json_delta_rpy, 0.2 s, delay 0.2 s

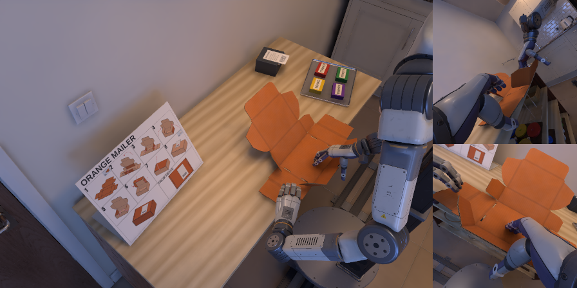R 177 58 20, -2 26 -96, 100 6 0, 96, tips 15 -13 123, 21 106 124, 4 105 125, -12 106 122, -29 104 102. L 216 269 32, 27 -67 -69, -26 64 -72, 79, tips 15 1 124, 21 -94 125, 4 -93 125, -12 -94 122, -28 -94 107. Base. Camera 54 896 1103, 40 -48 -78, -77 -64 0

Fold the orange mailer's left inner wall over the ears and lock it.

{"right": {"middle": {"middle_x": -0.2, "middle_y": 1.3, "middle_z": -0.3}}, "left": {"position": {"x": 10.8, "y": -3.2, "z": 15.5}, "rotation": {"roll": -1.4, "pitch": 3.6, "yaw": 1.1}, "grip": 0.86}}
